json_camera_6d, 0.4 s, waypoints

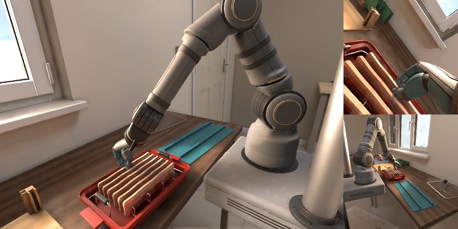R -143 162 571, 5 91 42, -83 -19 52, 6, tips 13 29 105, 18 48 105, 3 47 106. Base. Camera 410, -3 -94 -34
{"arm": {"position": [-0.143, 0.162, 0.571], "rotation": [-0.549, 0.376, -0.747, -0.834, -0.194, 0.516], "gripper": 0.006, "thumb": [0.013, 0.029, 0.105], "index": [0.018, 0.048, 0.105], "middle": [0.003, 0.047, 0.106]}, "base": [0.000, 0.000, 0.000]}

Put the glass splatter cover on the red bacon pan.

{"arm": {"position": [-0.144, 0.117, 0.575], "rotation": [-0.563, 0.367, -0.741, -0.825, -0.192, 0.532], "gripper": 0.039, "thumb": [0.013, 0.010, 0.105], "index": [0.018, 0.068, 0.105], "middle": [0.004, 0.063, 0.106]}, "base": [0.000, 0.000, 0.000]}
